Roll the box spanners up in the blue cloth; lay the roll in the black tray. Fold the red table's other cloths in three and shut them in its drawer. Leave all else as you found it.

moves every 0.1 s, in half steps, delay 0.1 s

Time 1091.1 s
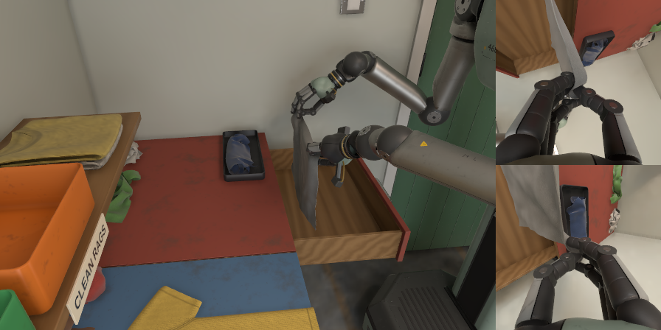C533 R541629532425566495434425495000t500496644i523492642m500509650r477497644e655629531 L546629466461554575411458483000t500501642i523501643m500487649r477502643e620587352

hold
hold
hold
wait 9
R500502500 L500504500
R496506501 L498508501
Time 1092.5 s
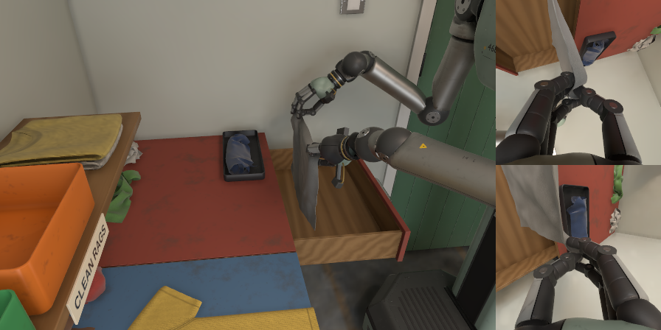C533 R541629532426567494434425495000t500496644i523492642m500509650r477497644e655629531 L546630466461553575410460481000t500501642i523501643m500487649r477502643e620588352

R492510502499500498500 L496514501
R492512501 L494516500497500499500
R490514501 L492520501
R490514501501500497500 L492520501497500499500
R490514501 L492522501497500499500
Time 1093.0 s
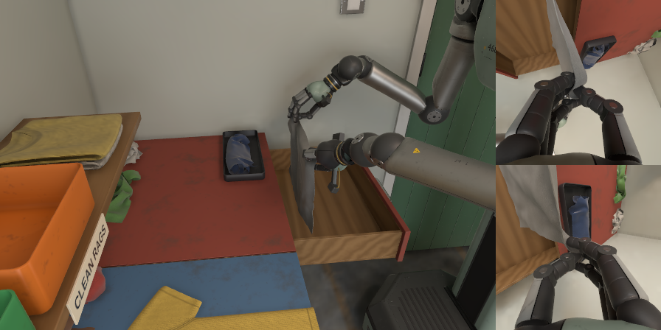C533 R538633533427568494433426495000t500496644i523492642m500509650r477497644e656629533 L544634466462554575410461482000t500501642i523501643m500487649r477502643e619589354

R487514500 L489520499497500499500
R488516502 L491520499497500499500
R488516502499500498500 L492520501
R492516501 L492520501497500499500
R492516501501500497500 L492522501
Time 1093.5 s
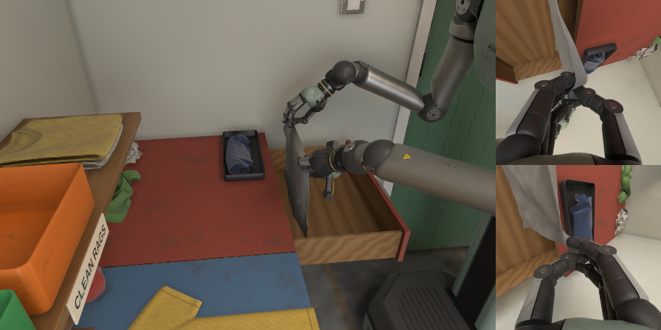C533 R534638533428569494431428495000t500496644i523492642m500509650r477497644e656629537 L541640466462556573409462483000t500501642i523501643m500487649r477502643e617590357

R496516501 L492520501497500499500
R501516502 L494522500
R507518502499500498500 L496522499496500501500
R511516501 L500522500496500499500
R515514499501500497500 L502520499
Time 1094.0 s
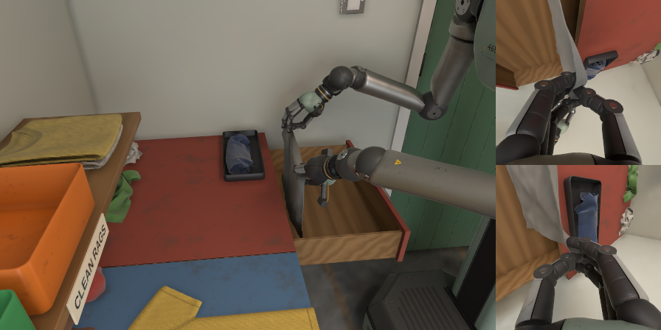C533 R534643533429570495430429495000t500496644i523492642m500509650r477497644e657628539 L539647466463559572409462484000t500501642i523501643m500487649r477502643e616591360

R517512501501500497500 L506520500497500499500
R519510500 L513518500
R521512501499500498500 L519516500497500499500
R521512501 L521514501
R519512500499500498500 L521512501
